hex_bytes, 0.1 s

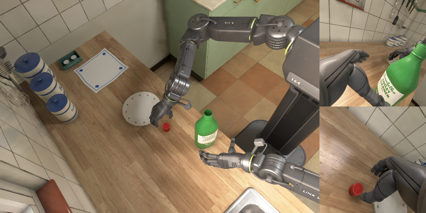R -92 877 454, 0 100 0, -87 0 -49, 56, tips 13 5 104, 18 74 106, 3 74 105, -10 74 102, -24 76 91. L 109 797 301, -31 51 80, 93 0 36, 81, tips 12 25 95, 18 -103 96, 3 -104 96, -11 -104 93, -24 -99 77. Camera 964, -11 85 51, 99 12 0

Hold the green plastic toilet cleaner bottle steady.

7F98007FB8008008004E68008008008008008008008008008008008008008008007FA8008077F57FA80B000800800800800800800800800800800800800800800800
